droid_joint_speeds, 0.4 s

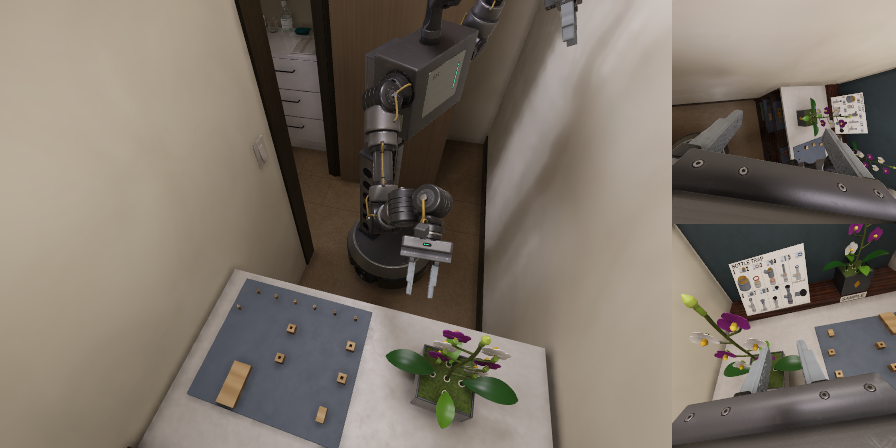R joints 38 33 28 107 -46 -104 59, 537 -668 413, 45 -71 -54, -85 -52 -2, 36. L joints 166 2 -112 87 -48 41 -152, 459 -58 731, 56 -31 -77, 8 -90 43, 110. Torso joints 866. Base. Camera 656 -997 1096, -46 39 -80, 70 71 -6

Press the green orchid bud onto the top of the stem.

[-0.54, -0.25, 0.61, 0.38, -0.11, 0.23, -0.17, 0.65, 0.00, 0.00, 0.00, 0.00, 0.00, 0.00, 0.00, 0.00, -0.001, 0.000, 0.000, 0.000]
